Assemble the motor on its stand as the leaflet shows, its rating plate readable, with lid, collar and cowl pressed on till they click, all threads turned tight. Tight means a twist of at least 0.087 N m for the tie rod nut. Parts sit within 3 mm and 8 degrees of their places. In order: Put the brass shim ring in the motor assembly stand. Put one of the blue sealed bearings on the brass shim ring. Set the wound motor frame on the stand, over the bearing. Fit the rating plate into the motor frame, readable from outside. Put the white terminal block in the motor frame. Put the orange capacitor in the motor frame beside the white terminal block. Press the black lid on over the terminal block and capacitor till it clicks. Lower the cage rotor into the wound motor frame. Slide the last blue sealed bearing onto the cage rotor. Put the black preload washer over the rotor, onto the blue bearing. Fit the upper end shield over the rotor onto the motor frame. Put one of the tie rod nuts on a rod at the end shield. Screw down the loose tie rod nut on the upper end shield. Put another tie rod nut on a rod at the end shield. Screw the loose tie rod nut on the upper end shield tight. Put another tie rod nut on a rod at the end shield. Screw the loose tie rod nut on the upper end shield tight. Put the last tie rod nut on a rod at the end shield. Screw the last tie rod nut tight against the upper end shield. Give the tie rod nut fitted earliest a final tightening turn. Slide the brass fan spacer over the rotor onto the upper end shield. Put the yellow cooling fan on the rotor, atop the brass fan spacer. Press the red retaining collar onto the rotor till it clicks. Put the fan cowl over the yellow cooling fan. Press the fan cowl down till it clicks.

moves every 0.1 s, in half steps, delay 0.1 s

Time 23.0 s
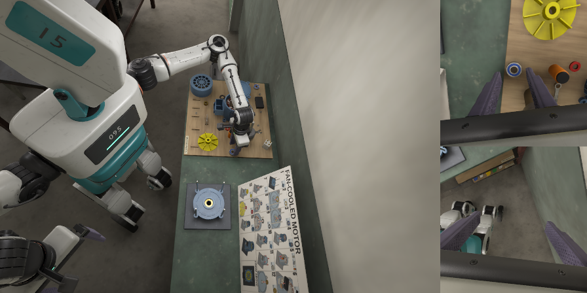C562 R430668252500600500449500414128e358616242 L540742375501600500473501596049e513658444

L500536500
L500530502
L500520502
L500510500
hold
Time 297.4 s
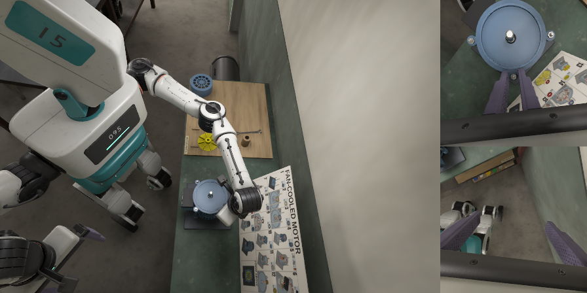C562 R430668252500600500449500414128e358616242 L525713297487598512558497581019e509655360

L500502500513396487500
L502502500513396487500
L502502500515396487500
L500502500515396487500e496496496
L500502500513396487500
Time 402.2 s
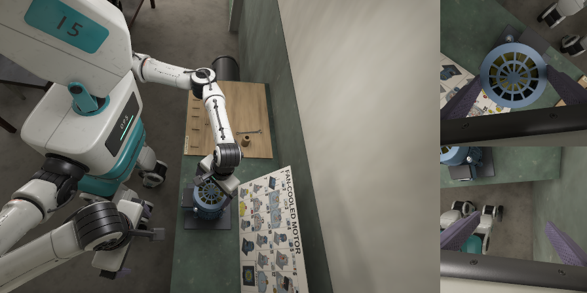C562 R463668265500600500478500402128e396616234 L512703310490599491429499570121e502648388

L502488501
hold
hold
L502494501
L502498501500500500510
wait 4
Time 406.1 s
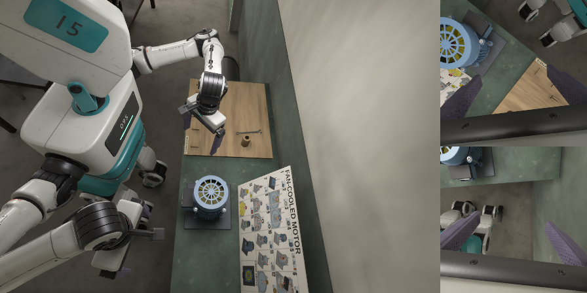C562 R463668265500600500478500402128e396616234 L500683352490599491429499570128e504641429

done
